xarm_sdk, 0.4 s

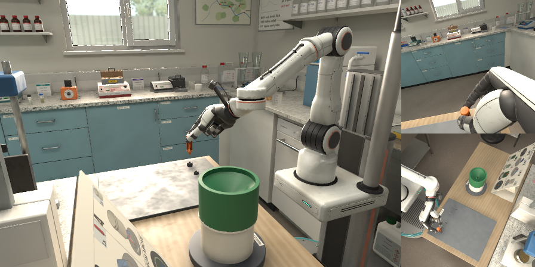R 561 -118 132, 66 -26 -71, -36 -93 0, 5, tips 22 46 177, 22 83 178, 9 62 90, -14 59 80, -31 59 73. Camera 866 819 469, -33 -89 -32, -94 35 -1
arm.set_servo_cartesian([560.7, -117.7, 131.7, 180.0, -44.8, -21.3])
arm.set_gripper_position(32)
arm.move_thumb(21.5, 46.2, 176.5)
arm.move_index(22.3, 83.0, 178.4)
arm.move_middle(9.3, 62.3, 90.2)
arm.move_ring(-14.4, 59.1, 80.3)
arm.move_little(-31.0, 59.3, 72.7)

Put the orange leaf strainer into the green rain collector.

arm.set_servo_cartesian([568.2, -85.1, 148.2, 179.9, -44.8, -19.2])
arm.set_gripper_position(0)
arm.move_thumb(23.3, 62.2, 171.8)
arm.move_index(25.2, 67.6, 172.8)
arm.move_middle(9.3, 63.9, 88.6)
arm.move_ring(-14.8, 60.0, 80.3)
arm.move_little(-30.3, 59.0, 72.8)
